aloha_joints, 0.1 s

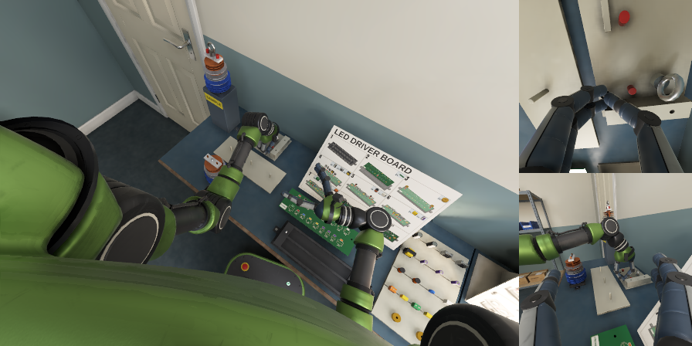R joints 4 -16 110 91 -102 4, 418 -12 221, 53 85 0, 85 -53 0, 126, tips 0 -75 146, 12 74 147, -12 74 147. L joints -2 16 81 21 -65 146, 617 169 32, -3 2 -100, 84 -55 -3, 0, tips 0 6 145, 12 -6 146, -12 -3 146. Torso joints 662. Camera 93 21 848, 43 15 -89, 33 -94 0
[-0.036, 0.275, 1.421, 0.361, -1.128, 2.540, 0.00, 0.000, 0.006, 0.145, 0.012, -0.006, 0.146, -0.012, -0.003, 0.146, 0.065, -0.276, 1.923, 1.586, -1.775, 0.075, 1.00, 0.000, -0.075, 0.146, 0.012, 0.074, 0.147, -0.012, 0.074, 0.147, 0.662]

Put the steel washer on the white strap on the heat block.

[-0.011, 0.243, 1.615, 0.339, -1.280, 2.601, 0.00, 0.000, 0.002, 0.143, 0.012, -0.003, 0.145, -0.012, -0.001, 0.145, 0.065, -0.277, 1.924, 1.586, -1.775, 0.075, 1.00, 0.000, -0.075, 0.146, 0.012, 0.074, 0.147, -0.012, 0.074, 0.147, 0.662]
